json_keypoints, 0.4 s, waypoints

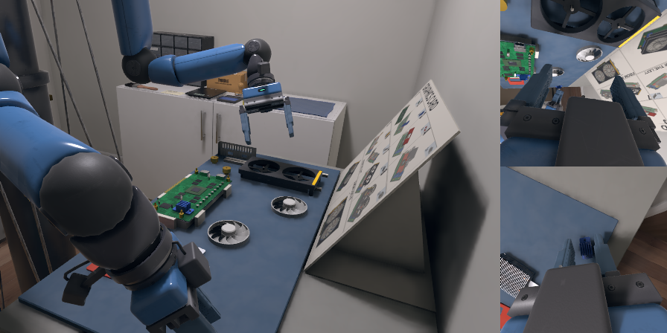R 598 -307 901, 40 29 -87, 58 -81 0, 33. L 496 186 986, 40 -51 -77, 91 32 26, 94. Base. Camera 738 -577 1253, -32 86 -41, 93 37 6
{"right": {"points": [549.7, -342.1, 1005.3, 582.8, -285.6, 901.2, 613.8, -328.9, 901.2]}, "left": {"points": [448.7, 246.5, 1077.4, 548.2, 204.0, 1000.5, 444.4, 167.5, 970.7]}, "base": [0.0, 0.0, 0.000]}

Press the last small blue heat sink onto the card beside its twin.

{"right": {"points": [549.8, -342.1, 991.9, 582.9, -285.6, 887.8, 614.0, -329.0, 887.8]}, "left": {"points": [448.6, 246.6, 1077.4, 548.2, 204.0, 1000.4, 444.3, 167.6, 970.7]}, "base": [-0.1, 0.0, 0.000]}
